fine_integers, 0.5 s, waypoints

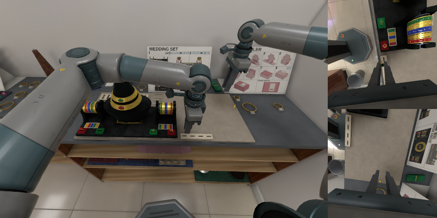R 628 -397 164, 0 0 -100, 99 -13 0, 24. L 437 -149 92, 1 0 -100, 99 -13 1, 12. Base. Head -6 46. Camera 136 -12 549, 69 -7 -72, -11 -99 0
62821,-39682,16401,-23588,-20690,1,2435,43690,-14907,9243,23580,20655,18,1234,0,0,0,-1084,7992

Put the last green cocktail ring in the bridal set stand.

62794,-40295,15985,-23670,-20582,11,2435,43976,-1870,13334,23641,20715,11,35,-1,-22,0,-1077,7991
